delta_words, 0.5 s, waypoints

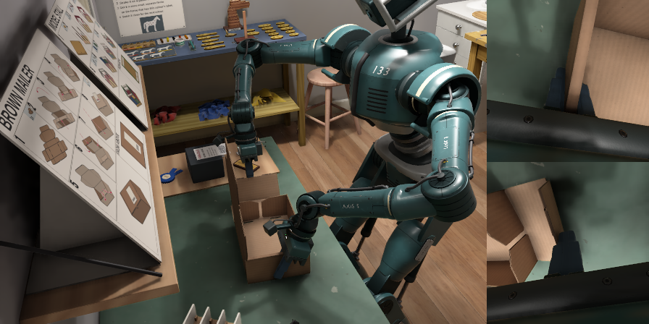R -48 812 1228, 3 97 -23, -15 23 96, 0. L 13 861 880, -44 90 -7, -13 1 99, 9. Base. Camera 884, -4 52 85, 100 9 0

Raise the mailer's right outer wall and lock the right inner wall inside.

R right 4 up 49 near 43 tipaway 13 tipleft 2 open 28 L down 11 away 1 tipleft 2 close 3 B500500500
